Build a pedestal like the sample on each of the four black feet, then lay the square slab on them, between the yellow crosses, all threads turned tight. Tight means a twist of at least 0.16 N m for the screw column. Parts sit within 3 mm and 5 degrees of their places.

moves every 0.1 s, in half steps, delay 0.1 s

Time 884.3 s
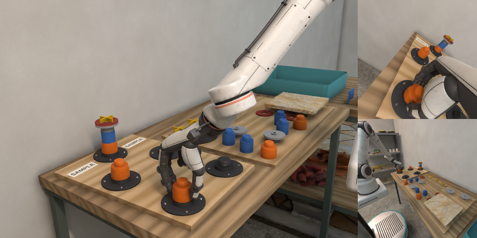C520 R499621449500600500426500567046t521531677i534599678m509599678r486557591l470556582e600487452

R503498501498504501500t502519496i499489497m500491497r500500496l501501496
R503498501500526500500r500500496
R501498502500552500500i499489498r500501496l501501497
R500498500500564500500r500501496l500501497
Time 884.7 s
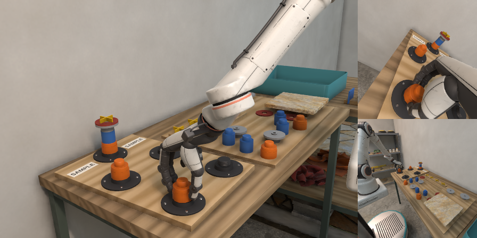C520 R499621449500600499441501581045t521532677i534599678m509598677r486557586l470557578e598489450

R500498500502564499500
R502498499501564497500r499501496l500501497
R502498499499562498500
R501498502500562500500r499501497l500501497
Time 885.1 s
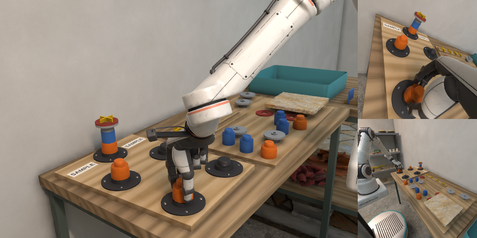C520 R499621449500600499486501599045t520532677i534598678m509598678r486558582l470559574e589497445

R501498502500564500500
R501498502499566498500r500502498
R501498502499564498500
R501498502499562498500
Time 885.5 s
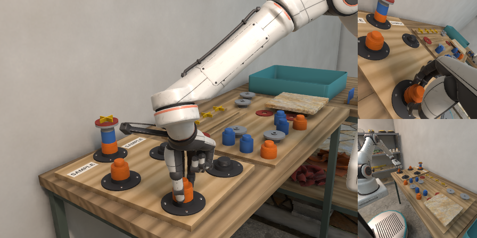C520 R499621449500600500533500594045t520532677i534598678m509598678r486560580l469559572e580508444

R501498502499566498500
R501498502499564498500t505519497r499501499
R503498501500564500500
R503498501500566500500t508519496
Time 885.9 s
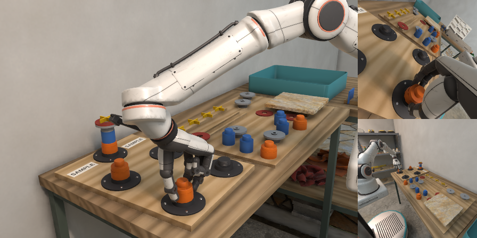C520 R499621449500600500573500568045t516532677i535598678m509599678r485561579l469559572e572520446

R503498501497566499500
R500498504497564499500t512519496m499490497r500501500
R503498501497564499500
R504498498498550501500
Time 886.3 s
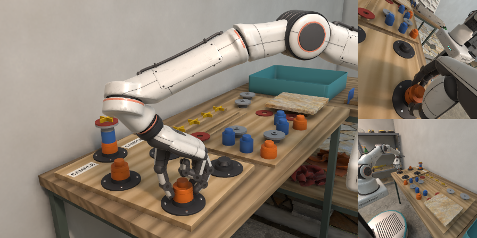C520 R499621449501600500597499526044t517533676i535598678m509599678r485561579l469559572e566530452

R502498504501478502500t512518497
hold
hold
Rt504518496i497487497m500493497
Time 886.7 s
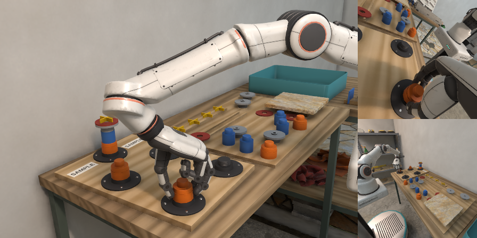C520 R499621448500600500594500535044t523532677i534599678m508597678r486561580l469559572e567528450

hold
R500498509500502500500
R500498509500510500500
R499498507502512499500
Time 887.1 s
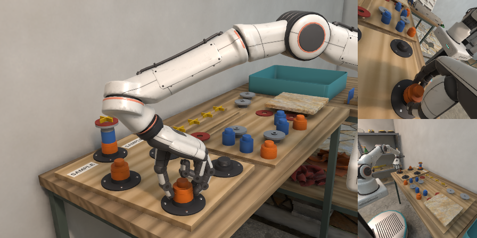C520 R499621449501600500595500532045t521532677i533599678m508598677r486561580l469559572e567529451

hold
R501498506501502502500
hold
hold
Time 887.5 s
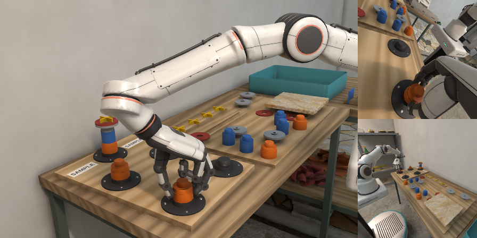C520 R499621449500600500596500529045t519533676i534599678m508598677r486561580l469559572e567529451

Rt509518496
R503498501
hold
hold
hold
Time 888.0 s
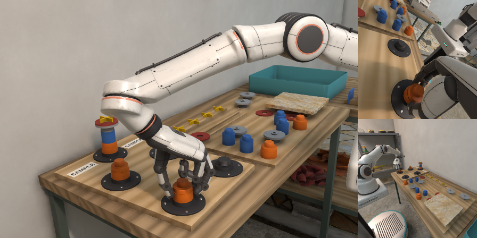C520 R499621449500600500596500530045t520533676i534599678m508598677r486561580l469559572e567529451

R503498501500500500500
hold
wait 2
R500498504500504500500t506514498i499491498m500494498
R500496509t502505499i500497499m500498499
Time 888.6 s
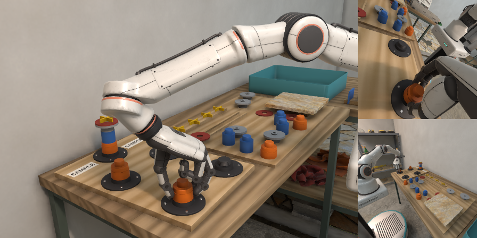C520 R499621449501600501595499530045t520533676i534599678m508598677r486561580l469559572e567529451

Rt500499500i500501500m500501500
R501490506t501499500m500501500r501500500l499500500
R501458506501500502500t501498500i500502500m500502500
R505426506t501498500i500502500m500502500
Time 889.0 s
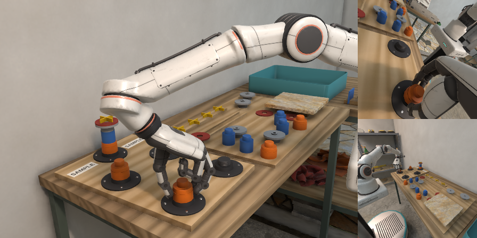C520 R499618450500600501596499529049t520530676i534601678m508600678r486561580l468559572e567528452

R522424518498498501500t501495500i500507500m500505500r500499502l501500502
R542444535500494500500t501490500i500511500m500511500r499498506l502498505
R560464553502488499500t501487500i500514500m500515500r499498505l502497507
R572476565502484499500r499498509l501499504
